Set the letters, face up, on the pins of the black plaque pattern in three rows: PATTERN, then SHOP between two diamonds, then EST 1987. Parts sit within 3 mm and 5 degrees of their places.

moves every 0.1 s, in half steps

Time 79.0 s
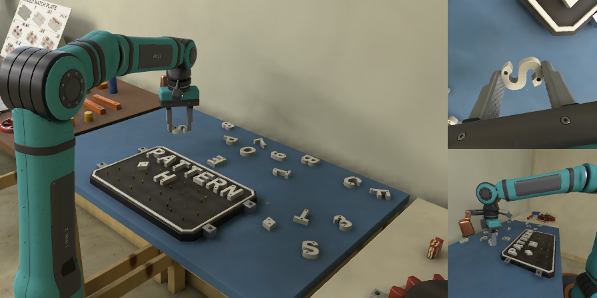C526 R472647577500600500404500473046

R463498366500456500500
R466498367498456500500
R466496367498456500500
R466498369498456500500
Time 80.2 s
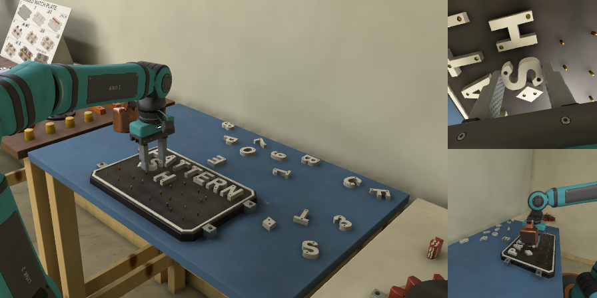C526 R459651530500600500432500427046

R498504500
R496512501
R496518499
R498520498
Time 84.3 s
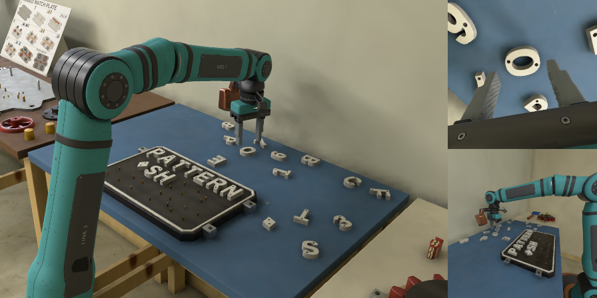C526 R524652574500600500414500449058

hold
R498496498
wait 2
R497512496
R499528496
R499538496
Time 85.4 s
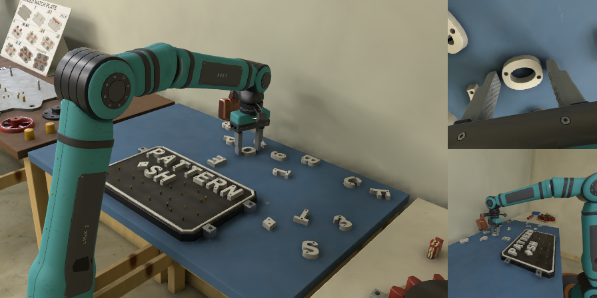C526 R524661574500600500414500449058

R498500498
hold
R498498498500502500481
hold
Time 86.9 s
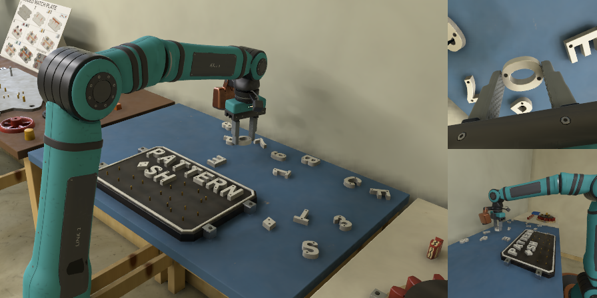C526 R520649569500600500415500447047

R417484396500486500500
R410496391500486500500
R410498389500486500500
R410498389500484500500
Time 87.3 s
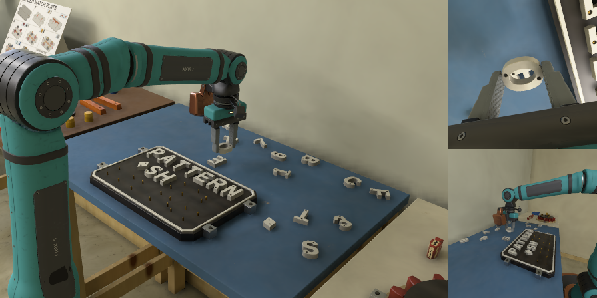C526 R504647548500600500421501439047

R410498389498484500500
R410498389498484500500
R412500391498486500500
R417504398500486502500
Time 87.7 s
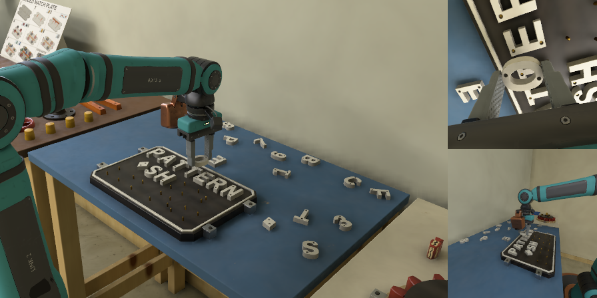C526 R490647530501600500427500432047

R429510411500488502500
R446514433500492500500
R465516454498494500500
R483512476
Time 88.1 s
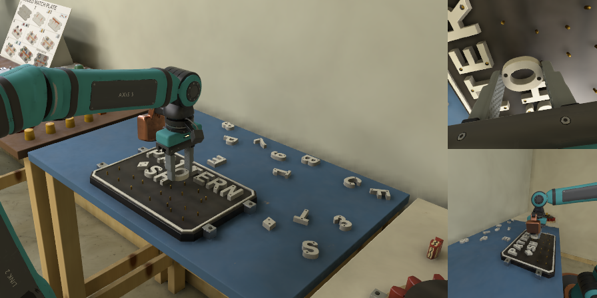C526 R478649515500600500431501427047

R493506491
hold
hold
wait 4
R502498498
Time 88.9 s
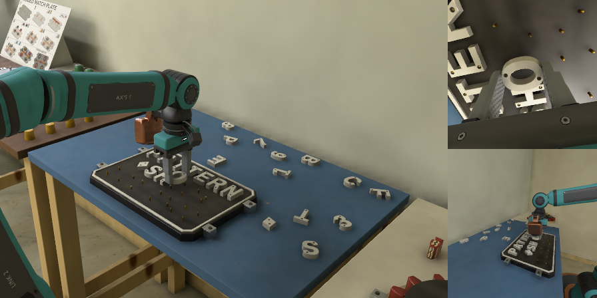C526 R476650514500600500432500427047

hold
hold
hold
R500508498502502500500
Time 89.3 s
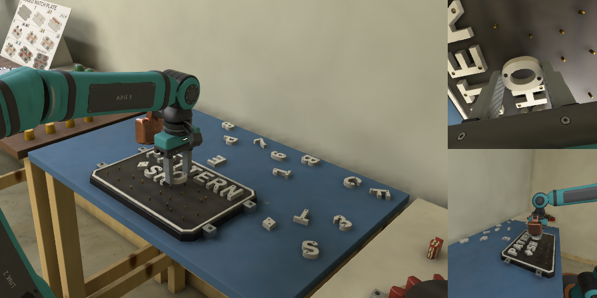C526 R477651514500600500432500427047

R500518498
R500524498
R498524500
R498518500
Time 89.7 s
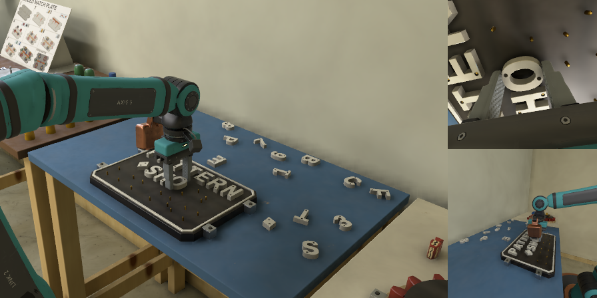C526 R477655514500600500431500427047

R500510498500500500511
R500504498
hold
hold
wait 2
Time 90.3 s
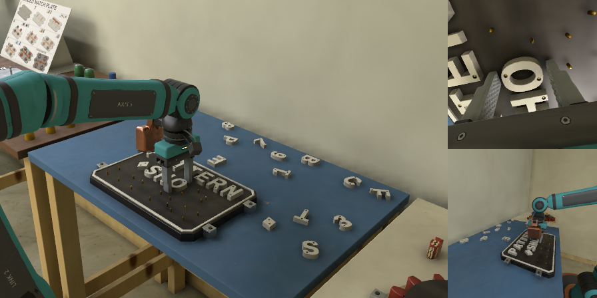C526 R477656514500600500431500427058

R500482498
R500468500500502500500
R505458509500506500500
R512460527500514500500
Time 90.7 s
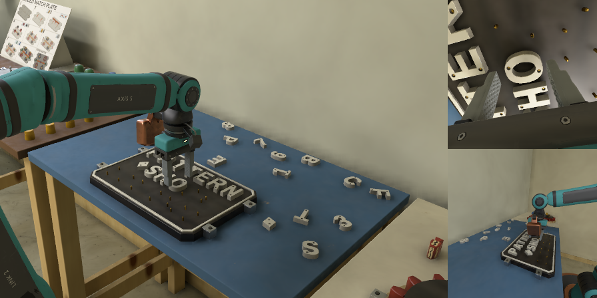C526 R477652514500600500431500428058

R526468557500528500500
R538478584500542500484
R551488610500554500500
R558496627500562500500
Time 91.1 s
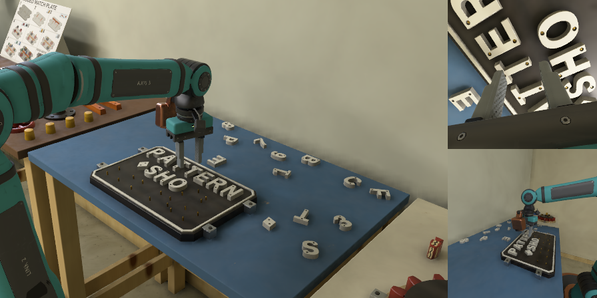C526 R484647531500600500413500450042

R563498637500568500500
R563498639502568500500
R563498639502568500500
R563498639502568500500
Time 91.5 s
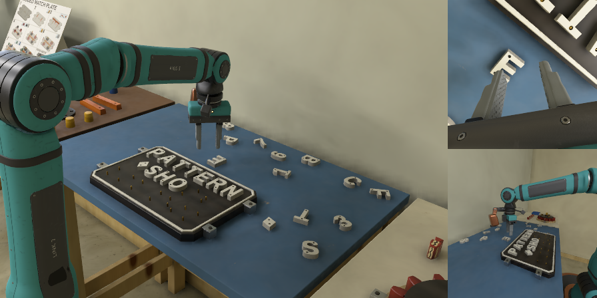C526 R496647556499600500400499491042

R563498639502570498500
R561500637502568498500
R556506626502562498500
R549514610502554500500
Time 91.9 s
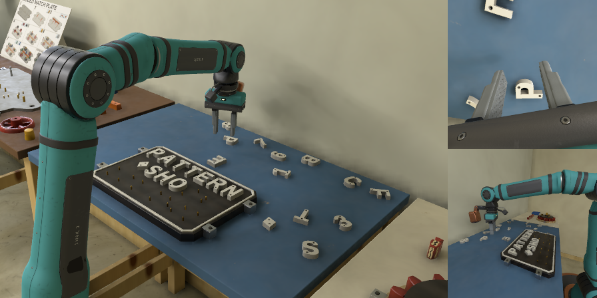C526 R507648580500600500405500532042

R537522580502540500500
R523524553502528500500
R511516525
R503506510
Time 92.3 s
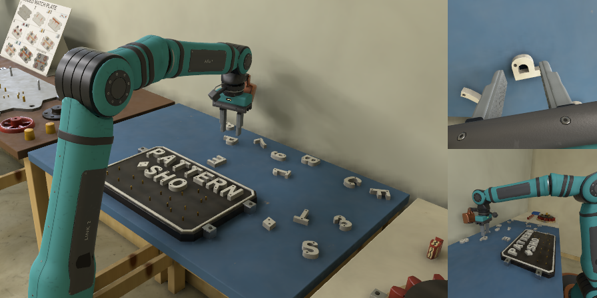C526 R511653590500600500412500547042

hold
hold
hold
R498512498
R497528496
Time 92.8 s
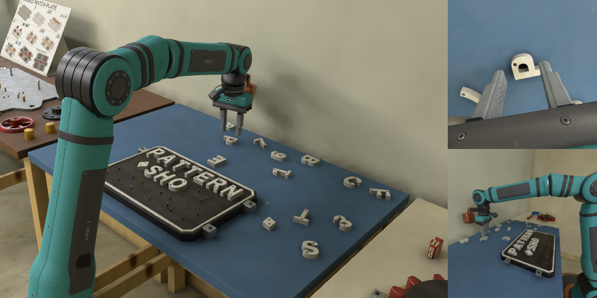C526 R512653590500600500412500547042

R498538498
R498538498
R498528498
R498518498
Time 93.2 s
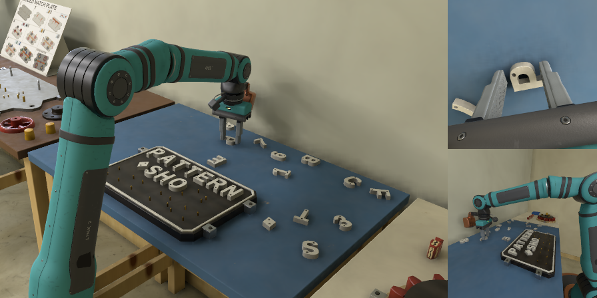C526 R511660590500600500412500547042

hold
hold
hold
R500498498500498500482
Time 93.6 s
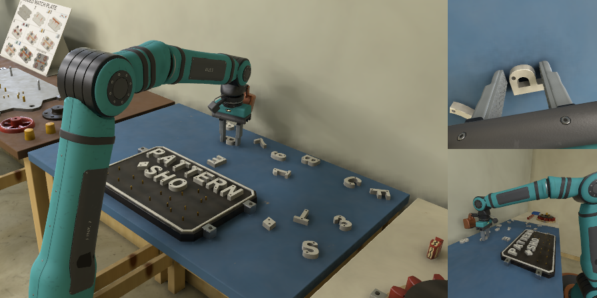C526 R511661590500600500412500547042

hold
hold
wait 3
R498480498500502500490
R497462496500500500500
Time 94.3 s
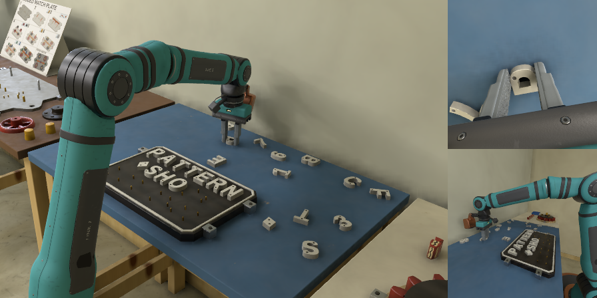C526 R512661590500600500411500546030

R494442487500496500500
R490436473500488500500
R482440446500476500500
R477452418500464500500
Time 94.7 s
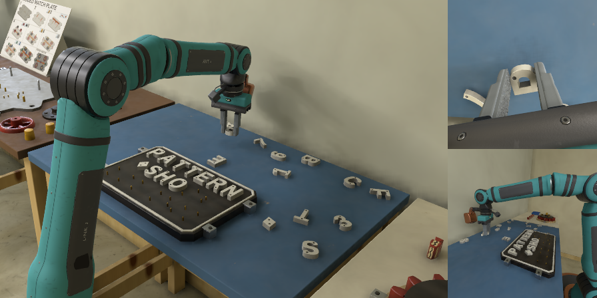C526 R510651585500600500408500540030

R469470391500454500500
R465486376500446500500
R462494368498442498500
R462498368498440498500
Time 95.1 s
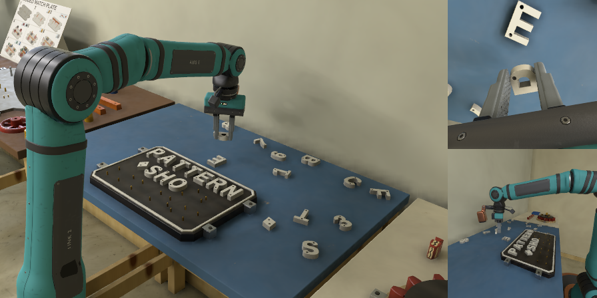C526 R505647568500600501401500514030

R461498366498442500500
R460498368500442500500
R461498366500442500500
R461498366500440500500
